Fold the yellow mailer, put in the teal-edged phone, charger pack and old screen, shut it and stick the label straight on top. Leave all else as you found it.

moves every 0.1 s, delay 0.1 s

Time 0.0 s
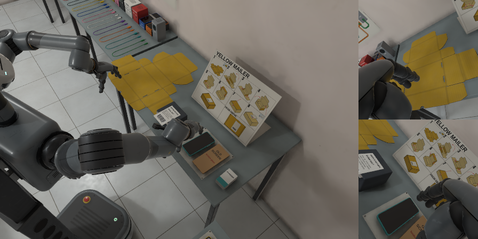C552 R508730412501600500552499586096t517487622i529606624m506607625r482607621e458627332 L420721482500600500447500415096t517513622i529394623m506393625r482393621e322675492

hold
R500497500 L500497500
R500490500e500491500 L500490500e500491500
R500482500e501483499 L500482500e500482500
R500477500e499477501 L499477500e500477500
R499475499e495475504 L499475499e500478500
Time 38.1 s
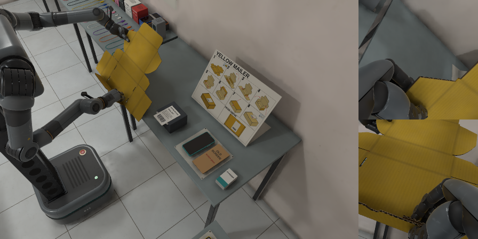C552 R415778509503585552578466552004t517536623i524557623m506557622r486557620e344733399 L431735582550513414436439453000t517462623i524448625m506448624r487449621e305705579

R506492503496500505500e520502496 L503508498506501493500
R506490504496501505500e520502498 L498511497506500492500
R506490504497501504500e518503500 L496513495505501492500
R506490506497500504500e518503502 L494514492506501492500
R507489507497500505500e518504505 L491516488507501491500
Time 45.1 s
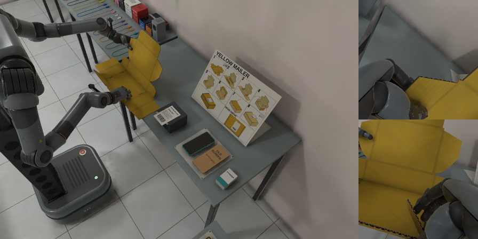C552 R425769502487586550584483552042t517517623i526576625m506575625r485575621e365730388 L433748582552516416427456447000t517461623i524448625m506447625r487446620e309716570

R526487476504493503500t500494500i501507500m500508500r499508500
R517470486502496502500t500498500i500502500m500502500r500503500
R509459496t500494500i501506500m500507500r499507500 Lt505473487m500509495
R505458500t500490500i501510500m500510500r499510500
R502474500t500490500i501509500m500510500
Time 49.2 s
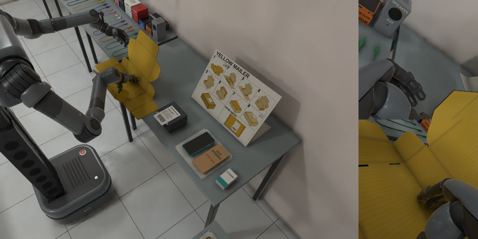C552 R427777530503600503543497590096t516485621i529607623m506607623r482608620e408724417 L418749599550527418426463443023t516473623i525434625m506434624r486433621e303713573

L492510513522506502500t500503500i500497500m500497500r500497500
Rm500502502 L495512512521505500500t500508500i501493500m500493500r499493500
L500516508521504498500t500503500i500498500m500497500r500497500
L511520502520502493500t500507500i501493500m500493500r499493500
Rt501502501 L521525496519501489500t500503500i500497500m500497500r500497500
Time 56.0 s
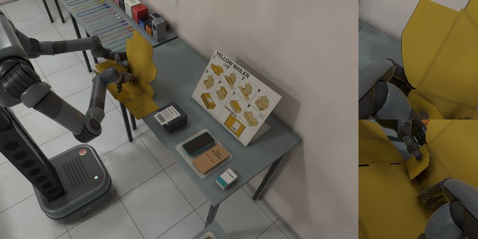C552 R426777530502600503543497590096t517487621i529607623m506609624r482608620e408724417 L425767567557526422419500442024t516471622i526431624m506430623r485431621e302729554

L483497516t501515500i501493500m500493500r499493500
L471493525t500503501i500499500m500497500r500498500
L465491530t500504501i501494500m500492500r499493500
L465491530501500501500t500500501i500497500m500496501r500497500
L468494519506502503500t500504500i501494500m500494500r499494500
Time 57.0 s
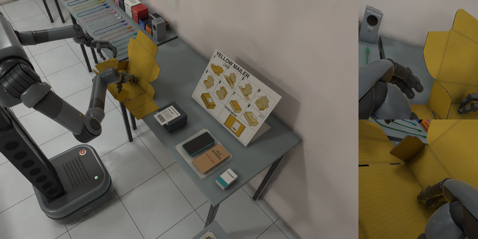C552 R426777530502600503543497590096t517487621i529607623m506608624r482608620e408724417 L395761580548548427415504447052t517487624i527419625m506419625r484419621e276720560

L473499497515506507500
Rm500500502 L472500496514505507500
L472507487511504505500
Rt501503501m500500501 L473516475507504503500
L472521468505503502500
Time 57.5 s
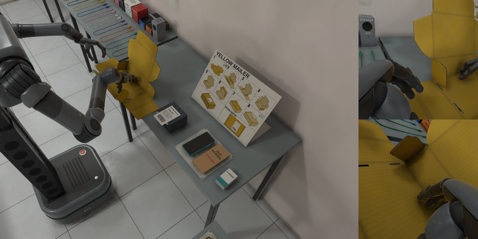C552 R427777530503600503543496590096t517487621i529607623m506608625r482608620e408724417 L378762577534572439410506457050t517486624i527420625m506420625r484420621e261708561

L472522467505503501500
L472521467505503500500
Rm500501501 L473520467504503501500
L483514478502502501500
L495506493
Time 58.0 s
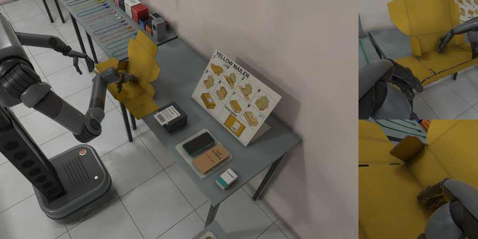C552 R427777530502600503543496590096t517487621i529607623m506608624r482608620e408724417 L361774557529578445408509462050t517486624i527420625m506420625r484420621e246704549

hold
hold
hold
hold
hold
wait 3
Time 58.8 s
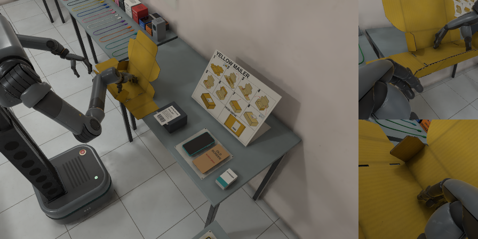C552 R427777530502600503543496590096t517487621i529607623m506608624r482608620e408724417 L360775556529578445408509463050t517486624i527420625m506420625r484420621e246704549

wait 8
L504502499
L516504487
L527504478501499500500
Rm500501500 L524498491504496500500
L517491510507492499500
L517490516508490498500
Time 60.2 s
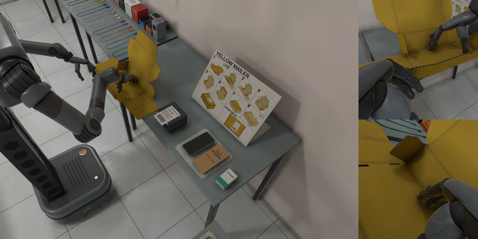C552 R427777530502600503543496590096t517487621i529607623m506608624r482608620e408724417 L368775551531580448409510461050t517486624i527420625m506420625r484420621e249711545

L522491514507490498500
Rm500501501 L525493509505490499500
L527494504503490499500i500499500
L527494497501492499500
Rm500501502 L526495492501495500500i500498500
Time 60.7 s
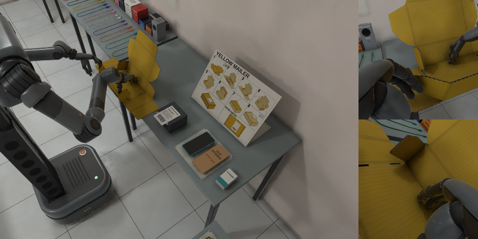C552 R427777530502600502543497590096t517487621i529607623m506608623r482608620e408724417 L379770557541583464418517445049t517486624i526421625m506420625r484420621e257724529

L523497486502496502500
L520498481503495502500
L515499476503493503500
L511500476503492503500t500497500i500502500m500503500r500503500e514505458
L509501484503494502500i500502500m500501500r500504500e509502476
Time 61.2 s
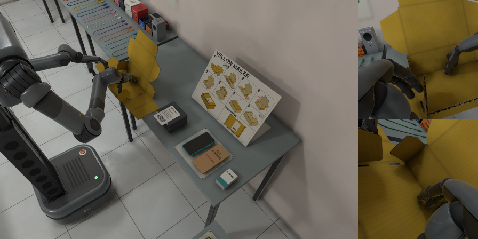C552 R427777530503600503543496590096t517487621i529607623m506608624r482608620e408724417 L390767548543586472424517437050t517486624i527420625m506420625r484420621e269733512

L507503492502498502500t501493500i500504500m500502500r500505500e505501494
L507504497501499502500e504502502
L507504498500499503500t500494499i500504499m500503499r500504500e505502504
L507503497500499503500t500494499i500505500m500503500r500504500e505502504
L507503497t500493499i500505500m500504500e504502504
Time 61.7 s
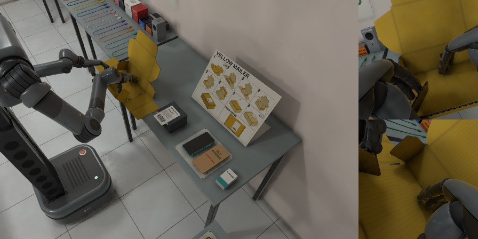C552 R427777530503600503543496590096t517487622i529607623m506608624r482608620e408724417 L394768542540589477428516433039t517479623i526424624m506424624r485427621e273734507

L507503498501499502500t501493499i500505500m500503500r500503500e504502504
Rm500501500 L508503498501499502500t501492498i500505499m500504499r500503500e505502504
L508503497500499502500t501491498i500505499m500504499r500503500e505502504
L507503497500499502500t502491498i500505499m500504499r500503500e504502504
L505502499t502491499i500505499m500503500e503502503
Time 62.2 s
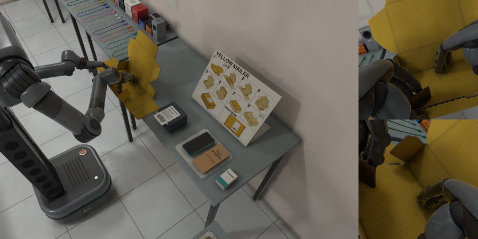C552 R427777530502600503543497590096t517487622i529607623m506608624r482608620e408724417 L396769540538590479428514432027t516473622i526431624m506429624r485431621e275735509

Lt502492499i500505499m500503500r500502500e501501501
Lt502491498i500505499m500503500r500502500
Rm500501501 Lt501491498i500506499m500504500r500503500
Lt501490498i500506499m500504500r500503500
Lt501490497i500506499m500504499r500503500
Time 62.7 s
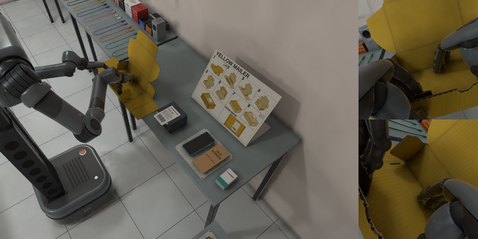C552 R427777530502600502543497590096t517487622i529607623m506608624r482608620e408724417 L397769540537591480428514432014t517466621i525437623m506434623r486435621e275735509

Lt502489497i500506499m500504499r500503500
L502501503t501492498
L499500506500501499500t500498500i500501500m500499501r500499500
L497500510499502497500t500501500i500499500m500498501
Rm500500502 L495500512498502497500t500501500m500497501r500498500
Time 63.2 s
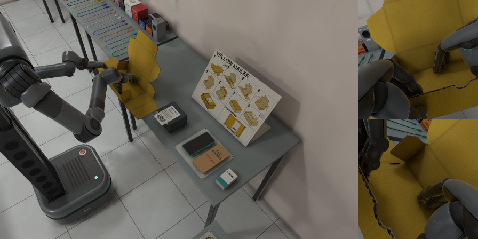C552 R427777530502600502543497590096t518488622i529607623m506609624r482608620e408724417 L397769540538590479428515432008t517463621i525440623m506438623r486438621e274735511

L494500513498502497500t500499499i500501499m500499500r500501500
L494500514499502497500t500498499i500500499r500499500
R500509499t500507501i500497501m500496502r500496501 L494501517498503497500t500499499i500498500m500498500r500498500
R500495499 L489503528496507496500t500507500i501490501m500492500r499491500
R499479499497501502500t499506502m500494501r500498500 L484501538495510496500t500505500i501493501m500496500r499494500
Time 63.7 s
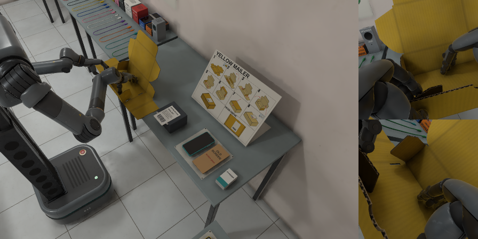C552 R427777529502600502543497590096t518489622i529606623m506609625r482607621e408724417 L393769546542587475426517435013t517467622i525438623m506436623r486436621e269733518

R499464499t499501501i500498501m500495499r500496500 L487486533496507497500t500512501i501491501m500493501r499491500
R498459496t499502501i500495501m500497499r500496500 L493469520498503499500t500506501i500497501m500497501r500497500
R499459492i499493501m500497499r500495500 L498459509500501500500t500510501i501492501m500492501r499493500
R502463490500501501500t500504500m500496500r500495500 L502458504t500512501i501488501m500488500r499490500e497489519
R514475481501504503500i500496500m500495500r500495500 L502473503t500517501i502484500m500484500r499487500e499493513
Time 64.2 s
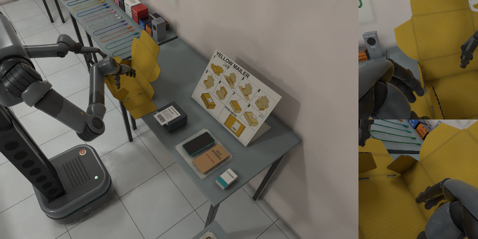C552 R426759528501600500544499590089t517495624i528599625m506602625r483601621e412721416 L388758560543584466420517442035t517478623i526427624m506427624r485426621e260723540

R526488471502508505500t500504500i500497500m500495500r500495500 L502492501501501501500t500501500i500499500m500501500r500500499
R531494465503509506500i500497500m500495500r500496500 L510500494504505504500t500501500i500500499m500500501r500499500
R532495463504509506500t500503500i500499500m500499500r500496500 L519500487509509507500t500502500i500499500m500498500r500498500
R533495463504509506500t500513501i500495501m500497500r500497500 L523499486511510509500t500510500i501490500m500489500r499490500
R533496466503509505500t500503500i500497500m500495500r500497500 L523499486511510509500t500502500i500499500m500499499r500499500
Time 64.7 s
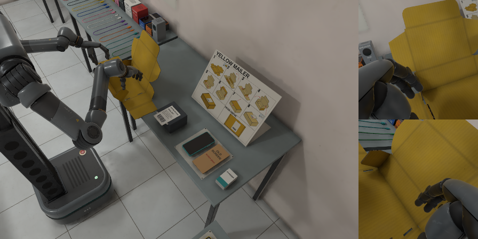C552 R438751512493600506555499584078t517500624i528594625m506595625r483593621e412716401 L392751557536588469415516449056t517489624i527417624m506417625r484417621e265722548

R534500475504509505500e498489480 L521500486511511509500t500504500i500497500m500497500r500496500
R538504483506509505500t500497499i500500499 L521500486511511509500t500503500i500497500m500497500r500497500
R541510494507509504500t500501500i500501500 L522499486511511509500t500509500i501491500m500491500r499491500
R543515503508509503500t500507500i500498500m500498500 L523499485511511509500t500502500i500498500m500498500r500498500
R544517507509509503500t500499500i500499500m500500499 L523500485512511509500t500506500i500496500m500495500r500495500
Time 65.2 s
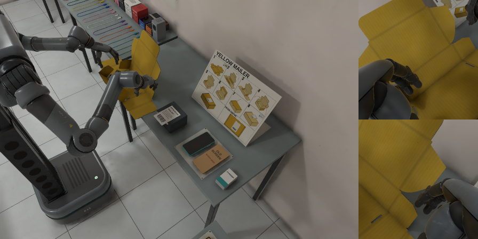C552 R458752501485597518568497573070t517504624i528591625m506590625r484591621e411712392 L404751550514598484405509470073t517497624i528408625m506409625r483409621e285723559

R543517510509509503500m500501500 L522502485511510508500i500497500
R535519519509507502500m500501500 L520513486507507505500t500508500i501494501m500491500r499492500
R527520529510505501500 L517527489504504503500t500503500i500497500m500497500r500497500
R523521535511504500500 L514537492t501506499i501494499m500493500r499493500
R521520534510503500500 L511541495t501503499i500496499m500496500r500496500
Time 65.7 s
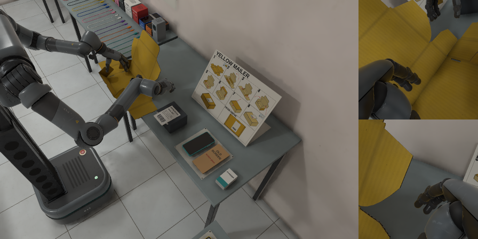C552 R480762512483590539579489561070t517504624i527590625m506590624r484590621e414718410 L416759543499600500401499486089t516506624i528401625m506400625r483401621e306725561

R512512521506502499500 L506539498t500507498i501493498m500492499r499492499
R503504508 L502535499
L499527499
L498520499
R500500500500500500500 L498514500
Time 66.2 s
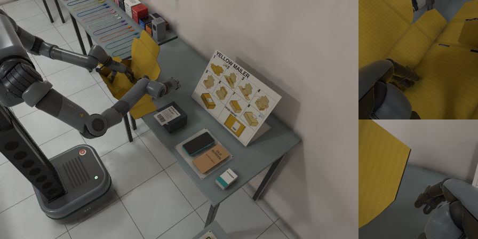C552 R485767520484587546580484558070t517503624i527590625m506590624r484590621e414719416 L419776542501600500401501486096t517513622i529393623m506393624r482392621e306728556

hold
Lt501501500m500499501
hold
Lt502501500
Lm500498502
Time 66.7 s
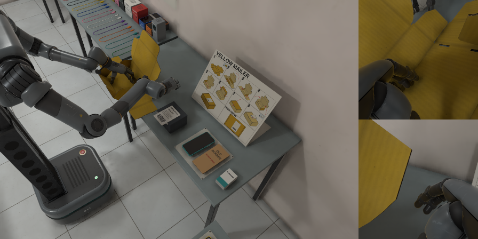C552 R484766520484587546580484558070t517503624i527590625m506590624r484590621e414719416 L419777542503600501401503486096t516514622i529393623m506393623r482392621e305728556

R502502501 Lm500497502
R503502501
L498512501499500504500t503501500
hold
Lt503501499m500496500
hold
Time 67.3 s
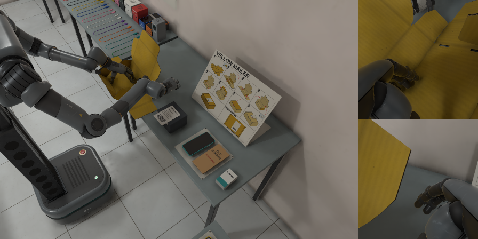C552 R485766520484587546580484558070t517503624i527590625m506590624r484590621e415719416 L419776542504600502401504487096t516514622i529393623m506394625r482392621e305728556

R500503501501502501500 Lm500495500
R496506501502505502500
R489510505505505502500 Lm500495500
R482514513509502503500 Lt502501501
R479513509509500506500 Lm500494500
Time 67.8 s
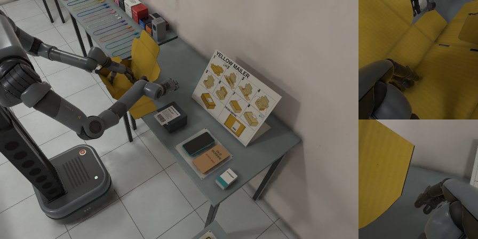C552 R481769521485584552583483553070t517503624i527590625m506590624r484590621e409723417 L419776542503600501401504487096t517514621i529393623m506393624r482392621e305728556

R480505494505500511500
R481499486503502515500 L498512500
R482498487504504516500
R482499492507506515500 Lm500493500
R481500497509507513500
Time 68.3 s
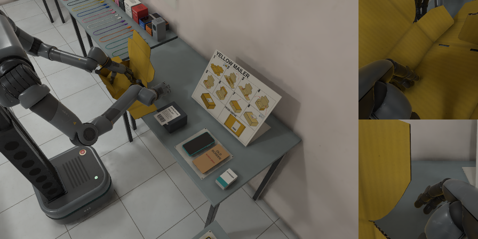C552 R470770518471574560587495549070t517504624i527590625m506590624r484590621e405725410 L419776542503600502401504487096t517513622i529393623m506393624r482392621e305728556

R482500501510508511500
R484500504511508510500 Lt502503499m500493500
R486501508513507509500
R489501511515507507500t501498500
R491501516516506506500 Lt503503499m500494499
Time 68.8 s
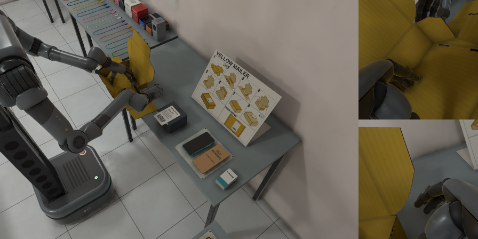C552 R460768519467553578593505536069t516504624i527590625m506590624r484590621e393731407 L419776542503600501401504487096t517513622i529393623m506391624r482392621e305728556

R492502521516503505500t502498500e504499505
R494502520512501503500t501504500i500497500m500496500r500496500e514494502 Lt503504499
R497503511506500501500t500504500e513494500 Lm500498500
R498502505502499500500t499504500i500496500m500495500r500495500 Lm500499500
R499502504501498500500t499504500i500496500m500495500r500495500
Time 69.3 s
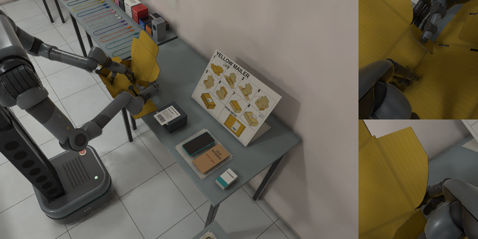C552 R455768528468531590595503532065t517506624i527588625m506587624r484588621e395730408 L419777542503600501401503487096t517513622i529393623m506389623r482392621e305728556

R499502504501498500500t500504500i499492500m500495500r500495500 Lm500500501
R499502504500498500500t500504500i500496500m500495500r500495500e506497501
R498502505500497500500t500508500i500496500m500495500r500495500e503500503 Lm500501502
R498501505501497500500t500499500i500495500m500495500r500495500e503499503
R498501505501498500500i499490500m500495500r500495500e503499503 Lm500502502
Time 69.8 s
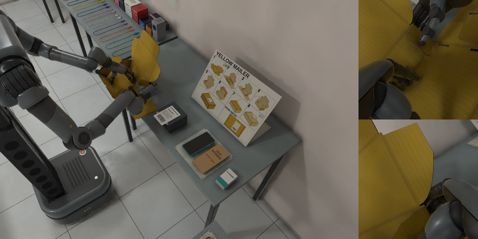C552 R454768530465529589593503536052t517512624i527581625m506580625r484580621e399728408 L419777542503600501401503487096t517514622i529393623m506389623r482392621e305728556

R498501505501498500500i499494500m500495500r500495500
R497501506501497500500i500502500m500491500r501491500 Lm500503501
R498501506t500507500i500497499m500499500r501493500
R498501505500498499500t501519498i499489498m500499499 Lm500504501
R498501505501497499500t502529495i499482496m500497498
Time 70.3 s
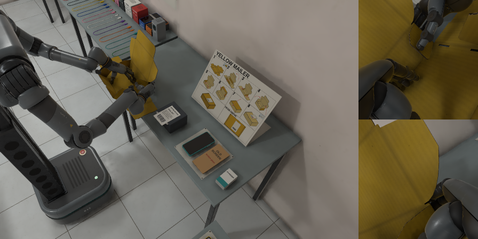C552 R452768532461527588592502540044t517512624i526573625m506572625r485569621e399729411 L419777542503600501401503487096t517514621i529393623m506390623r482392621e305728556

R498501505t502526494i499485496m500495498 Lm500504502
R498501505501498500500t502521494i499485496m500490498r500499500 Lm500505502
R498501503t500505499i499490498m500492499r501493500
R499501502500499500500t499498501i499492499m500495500r501491500 Lm500506502
Rt499502500i499491498m500497501r501492500
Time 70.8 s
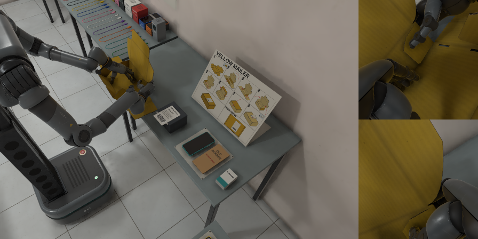C552 R451768533458526587590500543008t518535620i525558622m506562622r486564621e397730413 L419777542503600501401503487096t517515621i529393623m506390623r482392621e305728556

R499502503t500507498i499491497m500498500
Rt501512497i499491497m500497500 Lt503502500m500507503
Rt501514495i499490496m500497499
R500502502t501510497i499492497m500499500 Lt502501500
R501502500499502500500t500510497i499490497m500496499r500496500 Lm500508502
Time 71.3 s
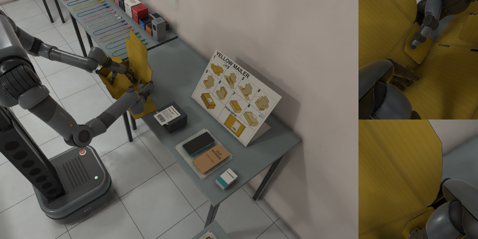C552 R451768533458526587590500544006t517535621i524556623m506558622r486559621e397730413 L419777542503600502401504487096t517515621i529393623m506390624r482392621e305728556

R502502497498503500500t500505499i500495499m500499500r500498500
R503502495498503501500t500500499i500500499m500501500r500501500
R504502494498503501500t500500499i500500499 Lm500509502
R505501493499503500500t500499499i500501499m500502500r500503500 Lt502500500
R504501494499503500500t500501500i500499500m500501500r500501500
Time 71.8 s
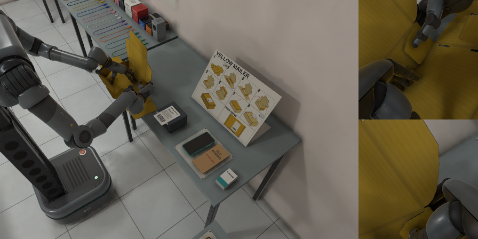C552 R451768532461528588592502540007t517534621i525558623m506558622r486558621e399728410 L419777542503600501401503487096t517515621i529393623m506390624r482392621e305728556

R503500495499503500500t500500501i500499500m500501500r500501500 Lm500509502
R503500495499503500500t500494501i501506500m500508501r499507500 Lm500510502
R503500495499503501500t500484502i501516501m500514502r498517500
R503499496499503501500t500490502i501511501m500507502r499509500 Lt501499501
R503500496499503500500t500486501i501510501m500508501r499509500 Lt501498501m500511503
